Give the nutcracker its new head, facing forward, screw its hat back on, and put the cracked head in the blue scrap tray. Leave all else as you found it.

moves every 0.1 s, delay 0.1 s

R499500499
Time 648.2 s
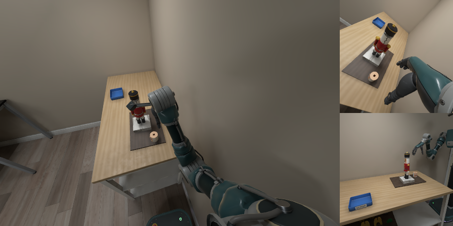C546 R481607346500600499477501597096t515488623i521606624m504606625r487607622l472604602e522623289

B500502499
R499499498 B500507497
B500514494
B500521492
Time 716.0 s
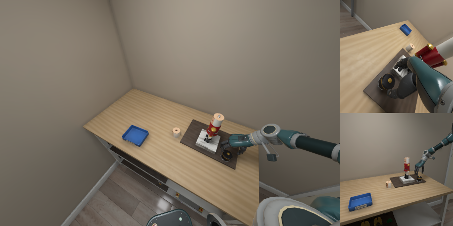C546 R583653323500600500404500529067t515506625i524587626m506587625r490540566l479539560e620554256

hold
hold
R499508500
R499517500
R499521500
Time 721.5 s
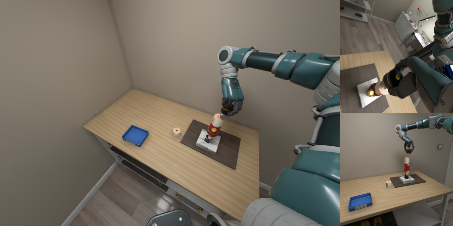C546 R564591348500600499519499402048t515513624i524577626m506576625r489543556l478541551e593530300

R493514504501497500500
R497508500
R498502499
hold
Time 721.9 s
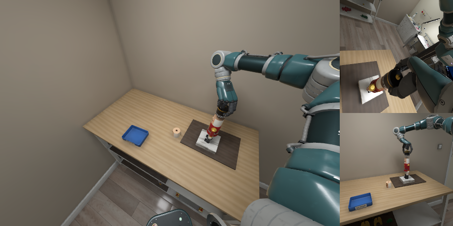C546 R562595350500600500524500403048t515513624i524577626m506576625r489543556l478541551e589531304

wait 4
R499500497
R499500497500499500500
hold
hold
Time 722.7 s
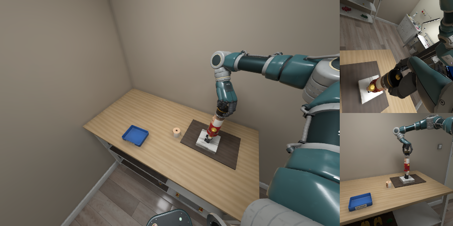C546 R562596350500600500525500403048t515513624i524577626m506576625r489543556l478541551e589531304

hold
R499500499
R499501498
R499502498
R499502498
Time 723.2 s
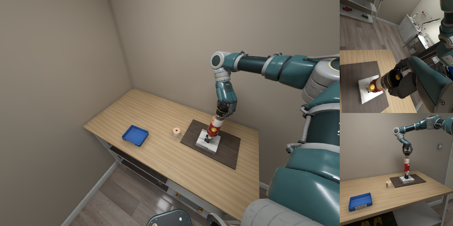C546 R562596350500600500525500403048t515513624i524577626m506576625r489543556l478541551e589531304

R499503498
R499504498
R499504498
R499503498
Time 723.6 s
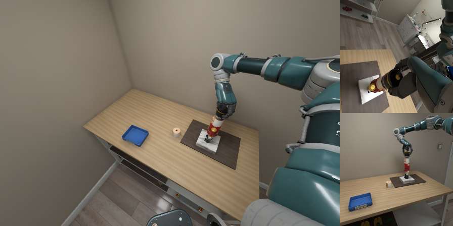C546 R562598350500600500525500403048t515513624i524577626m506576625r489543556l478541551e589532304

R499504498
R499504498
R499504499
R499503499
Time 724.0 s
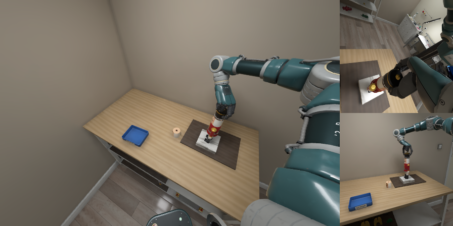C546 R562600350500600500525500403048t515513624i524577626m506576625r489543556l478541551e589533304

R499499498
Rt501521497i499489498m500491498
hold
hold
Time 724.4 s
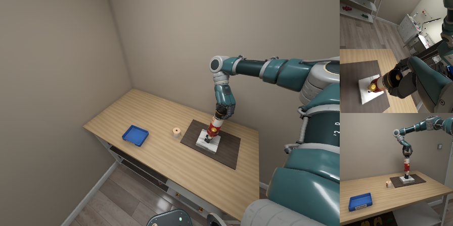C546 R562600350500600500525500403048t515513624i524576626m506575625r489543556l478541551e589533304

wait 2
R500500499500512500500
R500500499500525500500
R501500499500538500500e510507493
R500501499500548500500t502519497i499490498
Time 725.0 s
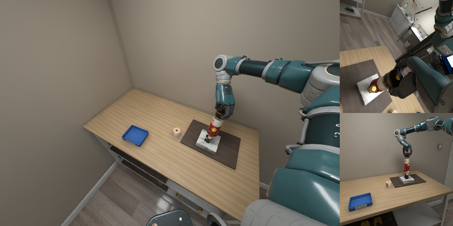C546 R562600350500600500501500400048t513513624i524576626m506576625r489543556l478541551e591535304

R500501498500553500500
R500500498500554500500e529520475
R500500498500554500500t504519498
R500500498500554500500t505521497
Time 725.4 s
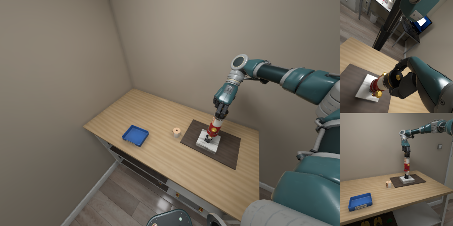C546 R562600350500600500431500428048t512513624i524576625m506576625r489543556l478541551e600540296

R499500497500553500500
R499501497500553500500
R499501497500554500500
R499501497500554500500
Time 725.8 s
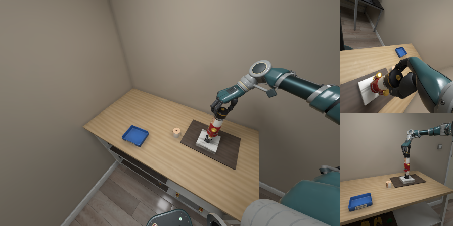C546 R562600350500600500400500498048t513513624i524576625m506576625r489543556l478541551e612547279

R498501497500551500500t506521497m500490497
R498501497500548500500
R498501497500546500500
R498501497500545499500t506522496i499489498
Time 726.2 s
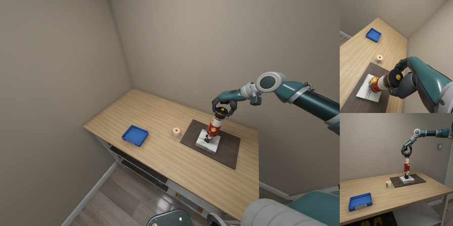C546 R562600351500600500425500566048t513513624i524576625m506576625r489543556l478541551e618555264

R497501497500545499500m500489497e501507492
R497501497500545499500t505523496i498488498
R497501497500545500500
R497501497500547499500
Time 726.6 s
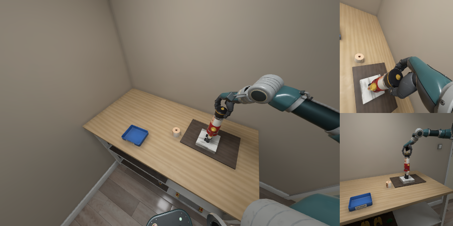C546 R562600351500600500482500598048t514514624i524577625m506576625r489543556l478541551e619556261

R497501498499549499500e489480530
R497501498499551499500i499487498e485473539
R498501498500553499500t505523496
R498501498499554499500
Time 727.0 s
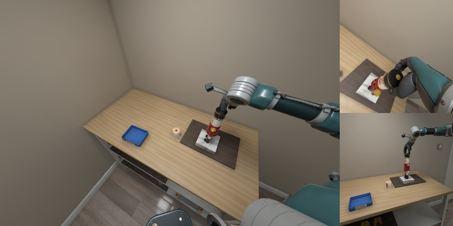C546 R562600351499600500552500585048t515514624i524577625m506576625r489543556l478541551e614549273

R498501498499554499500e470475545
R498501499499553499500
R498500499499553499500e470484535
R498500499499545499500
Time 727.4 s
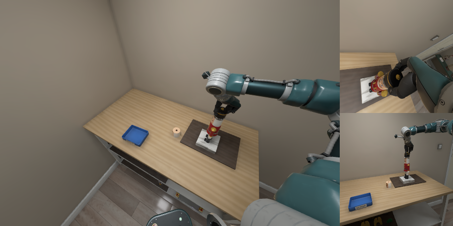C546 R562600351500600501597500523047t515514624i524577625m506576625r489543556l478541551e603539292

R499500500499533499500
R499500500500519500500
hold
hold
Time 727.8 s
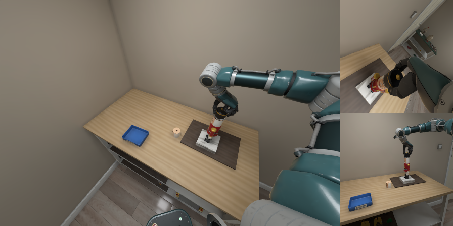C546 R562601350500600500598500481047t515514624i524577625m506576625r489543556l478541551e596538300

R499499499500500500500
hold
hold
Rt503523496
R499499499500500500500
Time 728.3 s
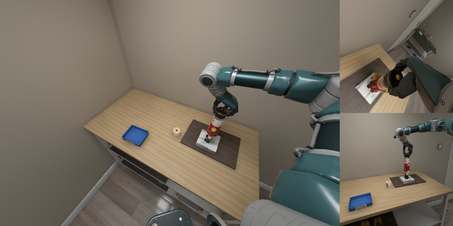C546 R562601350500600500598500480048t516514624i524577625m506576625r489543556l478541551e596538300

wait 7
Rt502523496
Rt501515498i499492499m500493499
R499500499500499500500t500504500i500498500m500498500
R499500500500498500500t500499500i500501500m500501500
R499500500500496500500t500499500i500501500m500501500
R499500499500493500500t500498500i500502500m500502500
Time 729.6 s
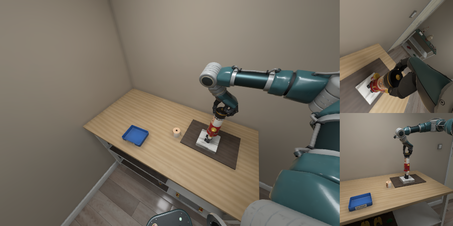C546 R562601350500600500598500483051t515512624i524578625m506577625r489543556l478541551e596538299

R499500499500484500500t501498500i500503500m500502500
R499499499501473500500t500494500i500507500m500508500r500499502l500499501
R499499498501460500500t500495500i500507500m501509500r501496504l501497503
R499500497501451500500t500497500m501506500r500499505l501498505e526508468
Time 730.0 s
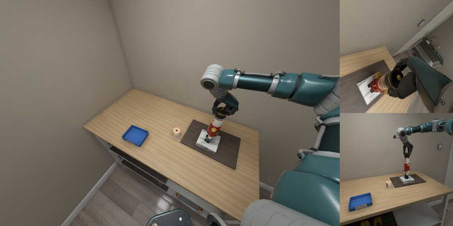C546 R562601350500600500600500506057t516509624i524582625m506581625r490543556l478541551e599538296

R498500498500448500500r500499503
R497499498500447500500t500501500r500501505l500500502
R498499499501447501500l500500502
R498500499501447501500
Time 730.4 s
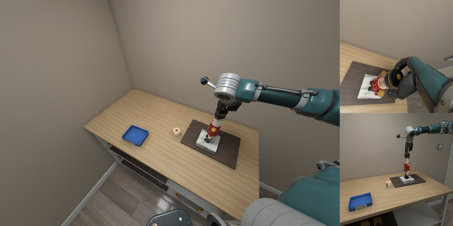C546 R562601351500600499569500572065t515506624i524586625m507587625r490541561l478539556e611544282

R498499498501448501500r500500502l501500502
R498499498501450501500
R499499499501453501500r500499501l500500502
R499499500501455501500r500499501
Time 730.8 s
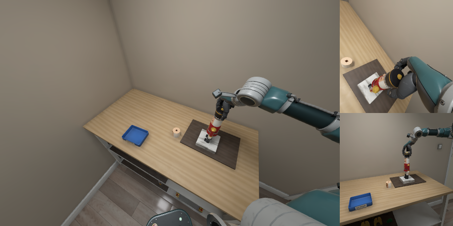C546 R561601350501600499500501600065t515507624i524586625m507587625r490541565l479539558e618555264

R499499499501456501500l500500501
R499499499501456501500
R499499499500455501500
R499499499500454501500
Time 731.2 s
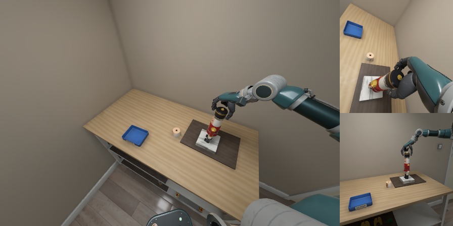C546 R561601350501600500438501579065t515507624i524586625m507587625r490540566l478539559e619556261

R500499499500452501500
R500499498501450500500e486481534
R499498498501448500500
R500498499501447500500
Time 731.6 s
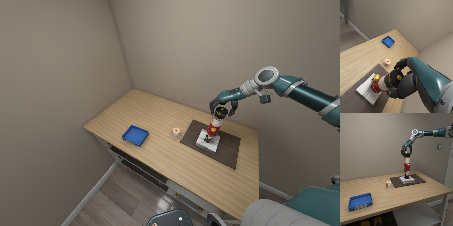C546 R562601350500600500402500520065t515507624i524586625m507587625r490540566l479539559e615551272

R500500498500447500500
R499499498500447500500
R499500498500447499500e470489540
R500500498500446499500
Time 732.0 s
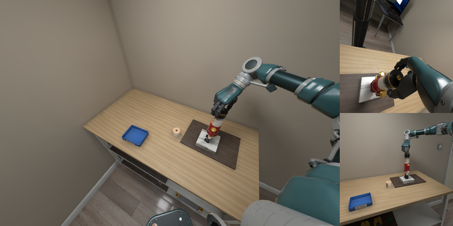C546 R562601350499600501416500445065t515507624i524586625m507587625r490540566l479539559e606544289

R500499498500446499500e472490529
R500500498500447499500
R500500499500450498500e479491518
R500500498500459498500
